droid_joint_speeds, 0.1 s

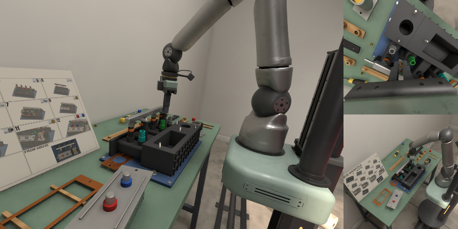R joints -28 11 -27 128 8 42 140, 413 23 149, 1 0 -100, -58 81 0, 10. Torso joints 544. Base. Camera 135 655 311, 35 -90 -26, -91 -39 12

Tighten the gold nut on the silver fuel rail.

[0.00, 0.00, 0.00, 0.00, 0.00, 0.00, 0.00, 1.00, 0.000, 0.000, 0.000, 0.00]
